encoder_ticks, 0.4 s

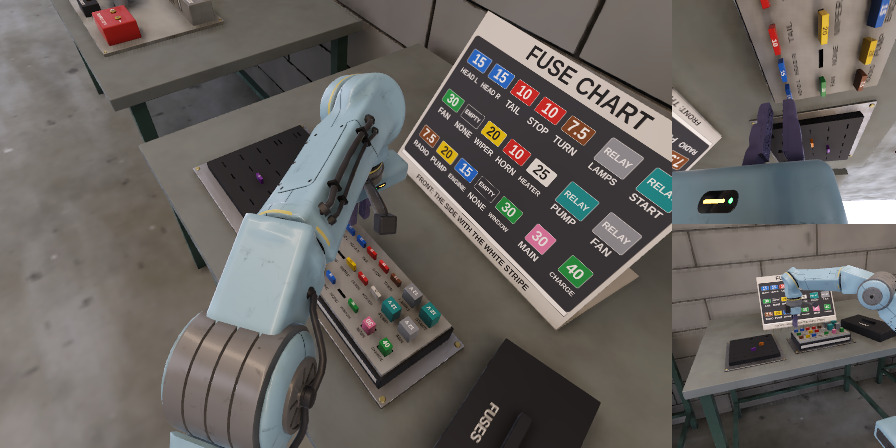R joints -46 40 -13 53 -25 106 -87, 527 400 77, 0 0 -100, -100 2 0, 13. Torso joints 312. Base. Camera 253 66 585, 37 51 -78, 82 -57 2
1521,2505,1901,2649,1760,3256,1063,13,312,0,0,2048

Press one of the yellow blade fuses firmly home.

1521,2451,1901,2698,1748,3261,1053,13,313,0,0,2048
